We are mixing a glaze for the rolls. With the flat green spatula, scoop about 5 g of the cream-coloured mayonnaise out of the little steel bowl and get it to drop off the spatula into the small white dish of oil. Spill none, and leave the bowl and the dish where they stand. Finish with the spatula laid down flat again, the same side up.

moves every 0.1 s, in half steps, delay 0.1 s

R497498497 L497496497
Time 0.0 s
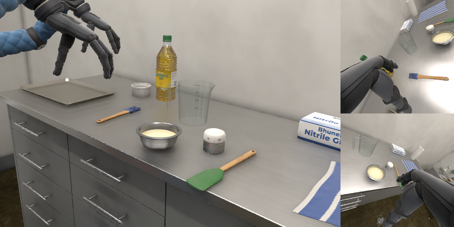C518 R452539442500600500600500508096t517487622i529606624m506607625r482607621e418511364 L438542552500600500400500492096t517513622i529394623m506393625r482393621e362537590

R512500492500504500500t500506502i499494501m500494500r501494500
R533504486501512498500t500511502i499489501m500488500r501488500
R552510478500518497500t500511502i499489501m500488500r501488500
R565512476500522497500t500506500i500495500m500495500r500496500
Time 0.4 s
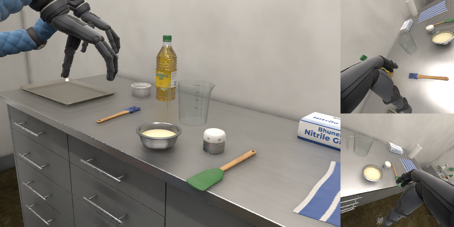C518 R457540440500600500600500502087t517495624i528597625m506599625r483598621e419512364 L438541552500600500400500492096t517513622i529394623m506393625r482393621e362537589

R576514472500526497500t500503499i500497500m500496500r500496500
R587514468501530496500t500502499i500498500m500497500
R591516466501532496500t500504501i500497500e509506526
R591516466501532496500t500514501i499491501m500494500
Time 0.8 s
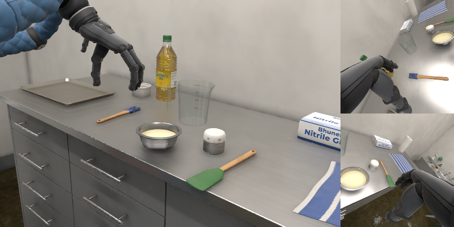C518 R475544434502600500598498481077t517500623i528593625m506593625r483593621e421514367 L438541552500600500400500492096t517513622i529394623m506393625r482393621e362537590

R592514468501530496500t500501500i500499500m500499500
R593516466499530494500m500501500
R587514468499530494500i500504499
R578514472501528496500i500502500
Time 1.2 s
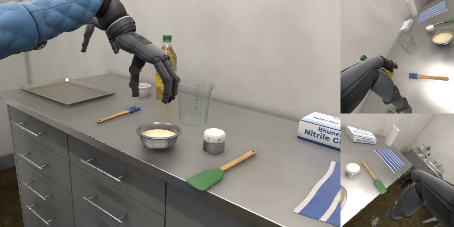C518 R497548427504600499591496458071t517503624i528591625m506592625r483593621e423517376 L438541552500600500400500492096t517513622i529394623m506393625r482393621e362537589

R567510475501524496500i500501500
R556508479499520494500
R536504485499512494500
hold
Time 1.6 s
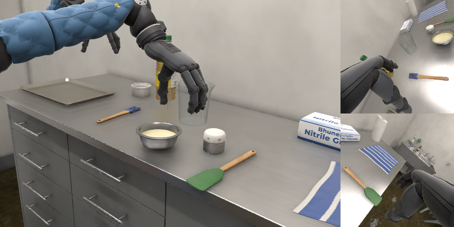C518 R511551423505600499582495443074t517502623i528592625m506593625r483593621e425519389 L438541552500600500400500492096t517513622i529394623m506393625r482393621e362537589

R498498496
R497498497
hold
L498498499
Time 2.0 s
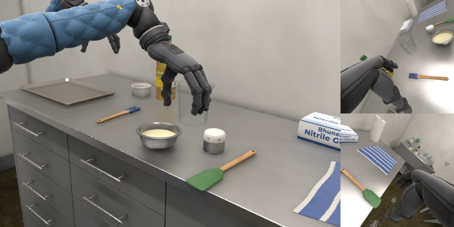C518 R512551422506600499582494443074t517502623i528592625m506593625r483593621e425520391 L437541552500600500400500492096t517513622i529394623m506393625r482393621e362537590

R496502499 L500502497
R497514497e508530506 L500514497e514524499
R498530496e516556503 L500528497e520546498
R500548497500500503500e518570500 L501542498e520556498
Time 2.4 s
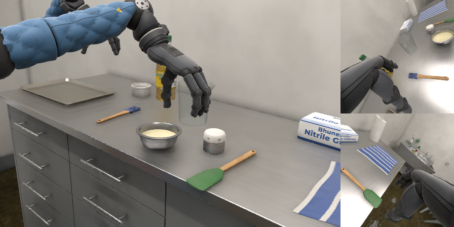C518 R512553423507600498582494443074t517502623i528592625m506593625r483593621e425522391 L438544552500600500400500492096t517513622i529394623m506393625r482393621e362539589

R500552497e520576498 L501550498e516558500
R497550497e519576495 L497548497e516556500
R497544497e518568497 L497542497e516552500
R497538497e517562498 L497538497e517550498
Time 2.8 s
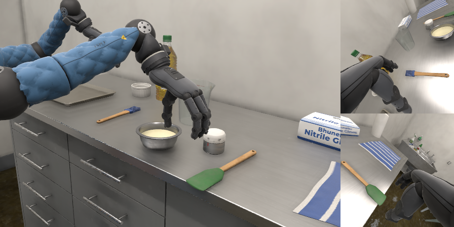C518 R513565423506600498582495443074t517502623i528592625m506593625r483593621e430538389 L438555552500600500400500492096t517513622i529394623m506393625r482393621e365552590

R497538497e516562500 L497536497500500503500e518548500
R497536497e516560500 L498534499e516544500
R497534497e516558500 L498532499500500500500e514544502
R497538497e517564501 L497536497e514548502
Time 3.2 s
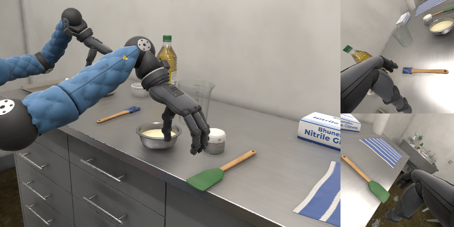C518 R513574423506600499582494443074t517502623i528592625m506593625r483593621e433552387 L438564553499600500400499492096t517513622i529394623m506393625r482393621e367562590

R497538497e517566504 L497538497e514550502
R494534498e516566506 L497536497e514550502
R493524499e516562508 L494526498501500498500e518546500
R494512498e515552513 L493514496e523538498
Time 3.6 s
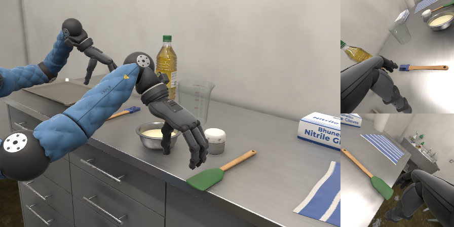C518 R512582422506600499582494443074t517502623i528592625m506593625r483593621e437567387 L438573552499600500400499492096t517513622i529394623m506393625r482393621e369572591

R495500496501500498500e507530514 L494500498e518522497
hold
hold
hold
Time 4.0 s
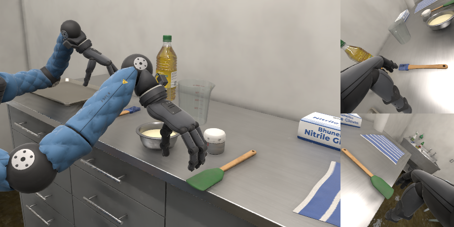C518 R512582422507600499582494443074t517502623i528592625m506593625r483593621e439574388 L437573552500600500400500492096t517513622i529394623m506393625r482393621e371577591

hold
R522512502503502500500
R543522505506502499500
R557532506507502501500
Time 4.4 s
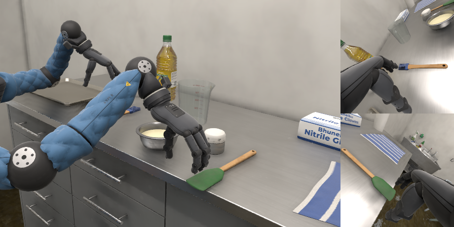C518 R515585423506600500582495442074t517502623i528592625m506593625r483593621e439574390 L438574552500600500400500492096t517513622i529394623m506393625r482393621e371577591

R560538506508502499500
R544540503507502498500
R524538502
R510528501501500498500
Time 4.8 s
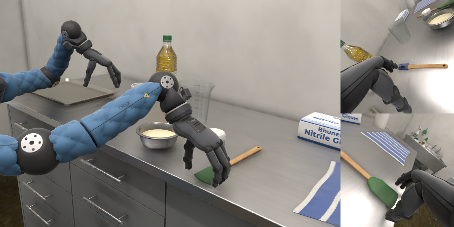C518 R527594425505600505581499441074t517502623i528592625m506593625r483593621e438571398 L438574552500600500400500492096t517513622i529394623m506393625r482393621e371577591

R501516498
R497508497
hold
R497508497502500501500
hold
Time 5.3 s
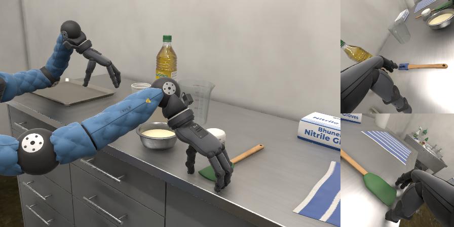C518 R528596425506600505581498441074t517501623i528592625m506592624r483593621e438571400 L437574552500600500400500492096t517513622i529394623m506393625r482393621e371577591

R498506499
R499498502503498500500t500499500
R501490506503496500500m500501501
R507486511504490498500
R510488519505484494500
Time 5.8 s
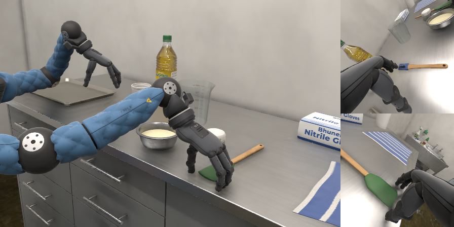C518 R528596426506600506582498442075t517501623i528592625m506593625r483593621e438570401 L438574552499600500400500492096t517513622i529394623m506393625r482393621e372577591

R513496522505482494500t500501500
R515504520505484494500
R508508515504488495500
R502514507503492497500e501504498
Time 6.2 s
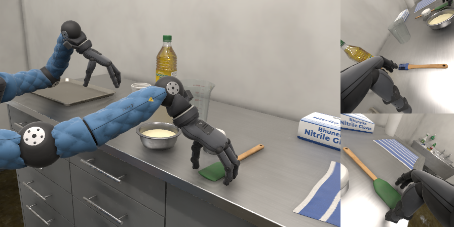C518 R532595431509599510588497453075t517501623i528592625m506593625r483593621e437569403 L438574552500600500400500492096t517513622i529394623m506393625r482393621e371577591

R497510500e501502496
Re500502503
hold
Rm500499500
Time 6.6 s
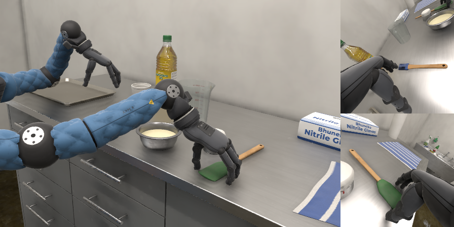C518 R533596433510599512590496456075t516501623i528592625m506593625r483593621e438569402 L437574552500600500400500492096t517513622i529394623m506393625r482393621e371577591

Rt500504501i500498500m500497500r500497500
Rt500510501i499492500m500492500r501492500
Rt500513500i499488500m500488500r501488500
Rt501512500i499489500m500488500r501488500
Rt501511500i499489500m500488500r501488500
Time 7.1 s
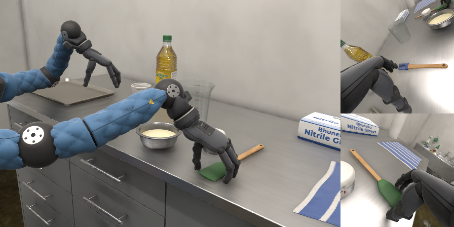C518 R533596433510599512590497456063t516505624i527583625m506586625r484583621e438569402 L437574552500600500400500492096t517513622i529394623m506393625r482393621e371577591

Rt501511500i499488500m500488500r501488500
Rt501499500i499488500m500488500r501488500
R497510495t501501500i500495500m500495500r500497500
Rt501507500i500498499m500502500
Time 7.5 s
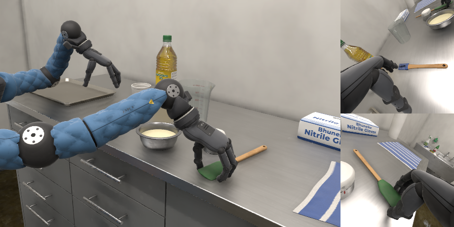C518 R533596433510599512590496456048t517508624i526573625m506572625r485569621e438569402 L438574552500600500400500492096t517513622i529394623m506393625r482393621e371577591

Rt501515499i500496498m500502499
Rt501520498i500493498m500500499
hold
Rt501519498i499488498m500494499r500495500
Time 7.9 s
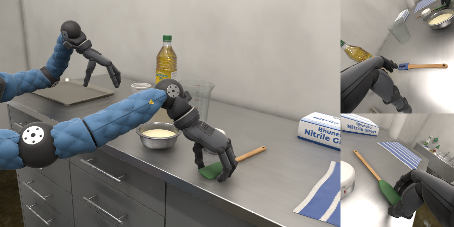C518 R533596433510599512590497456040t517516623i526572624m506573624r485571621e438569402 L437574552500600500400500492096t517513622i529394623m506393625r482393621e372577591

Ri499486497m500493499r501492499
Rt501509499i499487498m500493500r501491499
R493508496t500507499i499491499m500494500r501489499
R485506487t500506499i500493499m500495500r501491499
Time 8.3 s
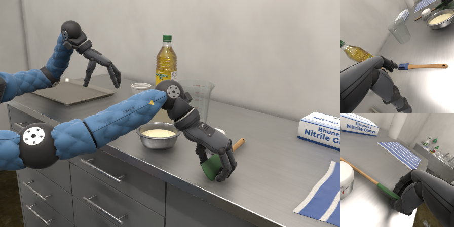C518 R533596432510599511590496456017t518530622i525561623m506566623r486564620e438569402 L438574552500600500400500492096t517513622i529394623m506393625r482393621e372577591

R475504477502498501500t500507499i499491498m500493499r500496501
R466504466500496503500i499489497m500494499
R459502458499496502500t500502500i500496500m500497500r500501501
R458504454500496500500t499500500i500498500m500499501r500500501
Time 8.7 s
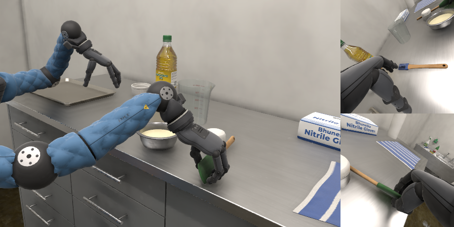C518 R529596428510599511591495458008t517533622i524557623m506559622r486558620e439575393 L438574552500600500400500492096t517513622i529394623m506393625r482393621e371577591

R458504454502496501500t499498501i500500501m500501502
R458504454500496503500m500500502e493524440
R458504457500496503500t499498501r500499500
R465504463500496503500i500498500
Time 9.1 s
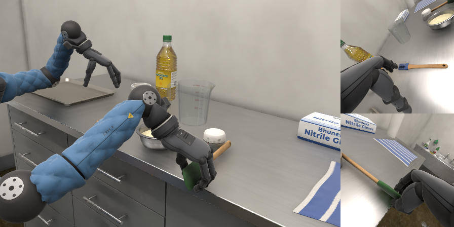C518 R520596419511599512592495461010t517532622i524558624m506559624r486558621e437583378 L438574552500600500400500492096t517513622i529394623m506393625r482393621e371577591

R473500473t500499501m500499500
R483498483t501499500i501507500m500507499r499509500
Rt501499500i501509500m500507500
hold
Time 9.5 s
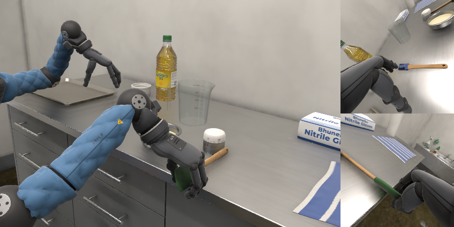C518 R516597414510599512593496462014t517530623i525559624m506561624r486561621e436586371 L438574552500600500400500492096t517513622i529394623m506393625r482393621e372577591

Rt500497501i500505501m500503501
Rr500501500
Rt500498500i500501500m500501500
R497496497
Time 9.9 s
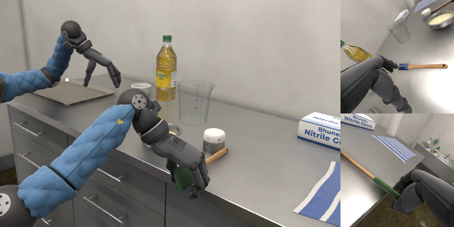C518 R516597414509599512593496462023t517527624i525567625m506566625r486566621e436586371 L438574552500600500400500492096t517513622i529394623m506393625r482393621e372577591

hold
R497496497
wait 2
Rt500494500i501506500m500506500r499506500
R497498497t500489500i501512500m500512500r499512500
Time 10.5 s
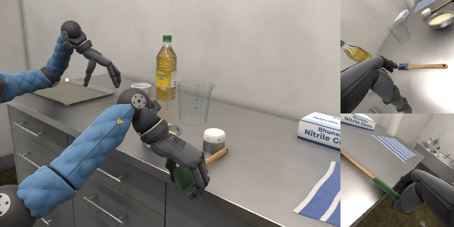C518 R515596414509599512593496462023t517527623i525566624m506566625r486566621e436586371 L438574552500600500400500492096t517513622i529394623m506393625r482393621e372577591

Rt500484500i502516500m500516500r499513500
R496498499t500482500i502518500m500518500r499514500
Rt500483500i501515500m500516500r499516500
Rt500489500i501510500
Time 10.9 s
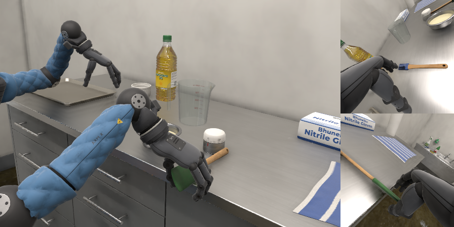C518 R515596414509599512593496462054t517512624i527582625m506582625r484580621e436586370 L438574552500600500400500492096t517513622i529394623m506393625r482393621e372577591

hold
hold
hold
hold
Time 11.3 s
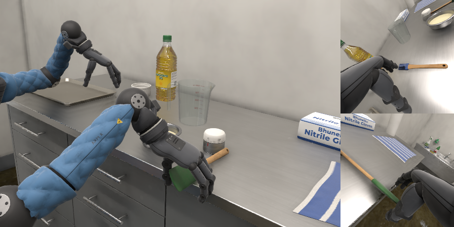C518 R515596414509599512593496462075t517501623i528592625m506593625r483592621e436586370 L438574552500600500400500492096t517513622i529394623m506393625r482393621e372577591

hold
R496498499
R492498501
R492496501
R493496499
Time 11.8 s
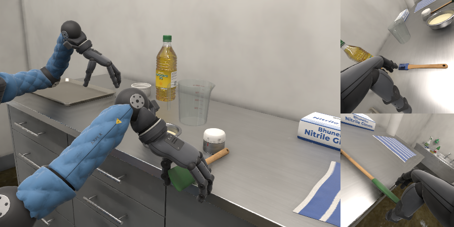C518 R514597415509599512593496462075t517501623i528592625m506593625r483592621e435587370 L438574552500600500400500492096t517513622i529394623m506393625r482393621e372577591

R493498499
R493498499
R492498501
hold
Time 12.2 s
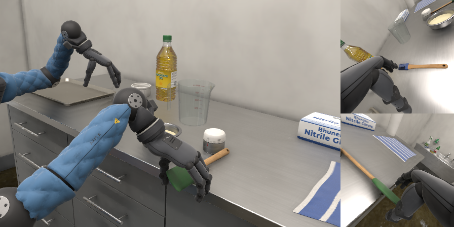C518 R513596415509599512593496462075t517501623i528592625m506593625r483592621e435587370 L438574552500600500400500492096t517513622i529394623m506393625r482393621e372577591

R494496501
R493496499
R492496501
R492498501
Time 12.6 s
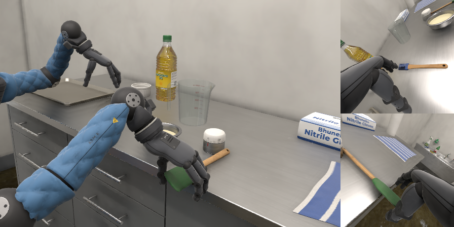C518 R512596415509599512593496462075t517501623i528592625m506593625r483592621e435587370 L438574552500600500400500492096t517513622i529394623m506393625r482393621e372577591

hold
R496498499
hold
hold
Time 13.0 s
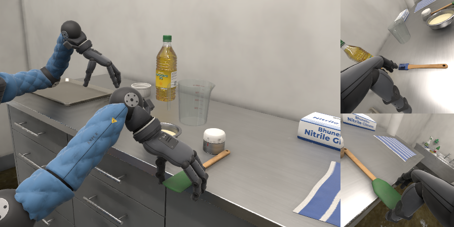C518 R511596416509599512593496462075t517501623i528592625m506593625r483592621e435588370 L438574552500600500400500492096t517513622i529394623m506393625r482393621e372577591

hold
R496494499
R492482504
R491470508500502500500
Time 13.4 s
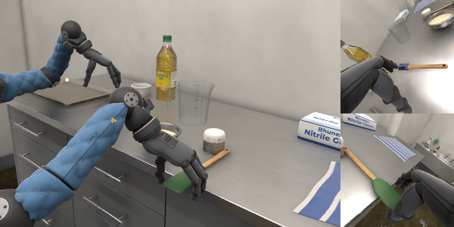C518 R511596416509599512593496462075t517501623i528592625m506593625r483592621e435588370 L438574552500600500400500492096t517513622i529394623m506393625r482393621e372577591

R496466515500508500500
R502470520502518501500
R508480525503526503500
R513490529505532504500
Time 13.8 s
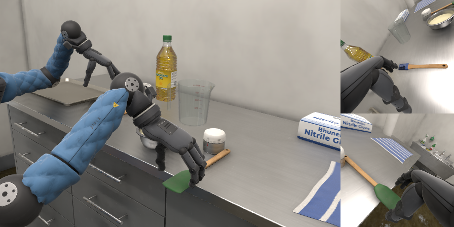C518 R511590420509599512588497453075t517501623i528592625m506593625r483592621e437583375 L438574552500600500400500492096t517513622i529394623m506393625r482393621e372577591

R513494532505534504500e508462559
R513492532503534503500e505456559
R513492529503534503500e503458565
R513494529506532502500
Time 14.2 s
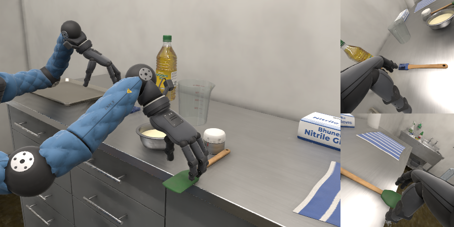C518 R514589427509599512574501432075t517501623i528592625m506593625r483592621e439575387 L438574552500600500400500492096t517513622i529394623m506393625r482393621e371577591

R511492527504528501500
R508492522503524503500
R502496510502514501500
R499498502
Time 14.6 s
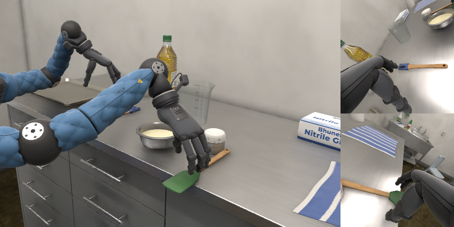C518 R517588433510599513558505419075t517501623i528592625m506593625r483592621e438567402 L438574553500600500400500492096t517513622i529394623m506393625r482393621e372577591

hold
hold
hold
hold
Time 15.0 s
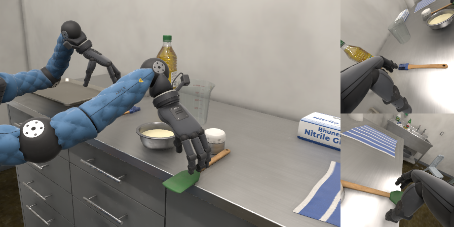C518 R517588433510599513558505419075t517501623i528592625m506593625r483592621e437566403 L438574552500600500400500492096t517513622i529394623m506393625r482393621e372577591

R495498496
R494498495
hold
hold
hold
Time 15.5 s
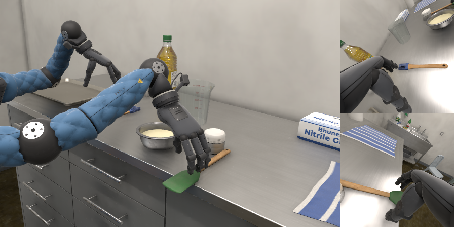C518 R517588433510599513558505419075t517501623i528592625m506593625r483592621e438567403 L438574552500600500400500492096t517513622i529394623m506393625r482393621e372577591

Ri500501500m500499500
Rt500497500i500504500m500487497r501493499
Rt500492500i501509500m500465483r502471491
Rt500488499i501511499m500457464r504452469
Rt500489498i501509499m500466455r503457455
Rm500484467r501476456
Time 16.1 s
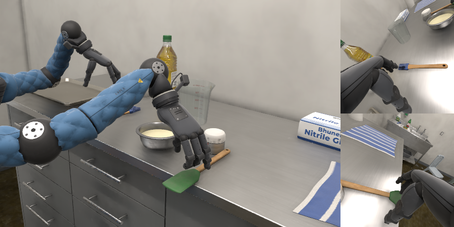C518 R517588433510599513558505419070t517494623i529601625m506560609r486564612e438567403 L438574552500600500400500492096t517513622i529394623m506393625r482393621e372577591

Rr500494474
Rm500499495
Rr500500496
hold
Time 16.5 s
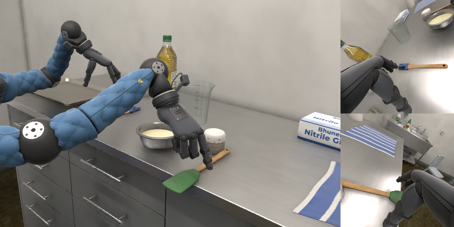C518 R517588433510599513558505419071t516487622i529605624m506544576r487540569e438567403 L438574552500600500400500492096t517513622i529394623m506393625r482393621e372577591

Rt500502501
R498500499t500513502i499494501
R501504498t500517500i499489501
R501506498t500516497i499489501e498492506
R503508497t500511492i499488497e498492506
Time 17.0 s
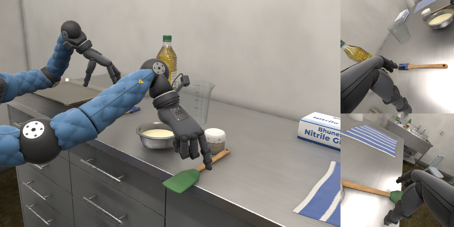C518 R518588433510599513558505419058t517497624i528599625m506544575r487540567e438567403 L438574552500600500400500492096t517513622i529394623m506393625r482393621e372577591

R503506497t501512486i499488491e498494509
R501508498t500511487i499487486e498494509
R503508497t500511492i499489487e498494509
R503506497t500510497i499490492e497496510
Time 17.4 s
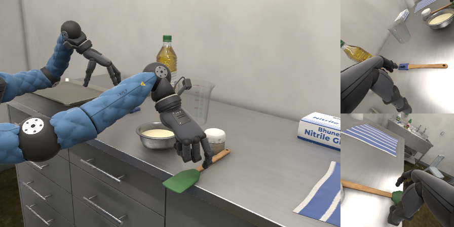C518 R519591433510599513558505419033t517514611i527582617m506544575r487540567e437566403 L438574552500600500400500492096t517513622i529394623m506393625r482393621e372577591

R503508500t500505499i499490497e497496513
R501508498t500504499i499494499e498496512
R501506498i500496500e498496512
R501506498t500501500e497494513
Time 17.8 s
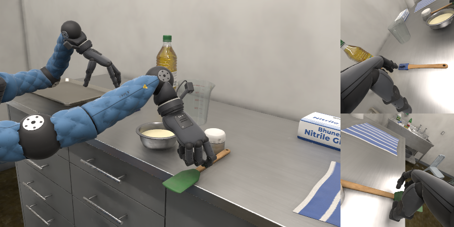C518 R520593433510599513558505419019t517522608i526570609m506544575r487540567e437565404 L438574552500600500400500492096t517513622i529394623m506393625r482393621e372577591

R501506498t500501500e496494515
R501506498t500499500i500498499e496496515
R500506497t501503499i500494498m500500497r500500498
Rt500501500i500499500m500499500r500501500
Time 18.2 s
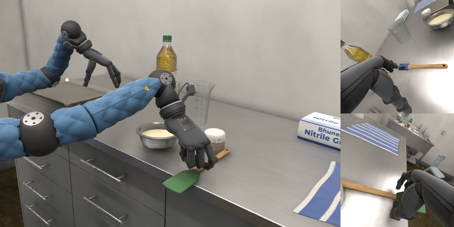C518 R522595434510599513558505419016t517524607i526569609m506544575r487540567e437564405 L438574552500600500400500492096t517513622i529394623m506393625r482393621e371577591

Ri500501501r500500501
Rm500500502r500500501
Rt500499500
R497506497i500501500
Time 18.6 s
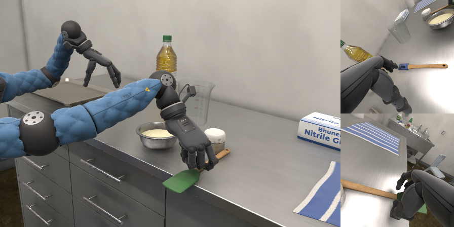C518 R522595434510599513558505419014t517525607i526568609m506543575r487540567e437564406 L438574552500600500400500492096t517513622i529394623m506393625r482393621e372577591

R498520496501500498500
R497526497e502512491
R498522496
R497510497
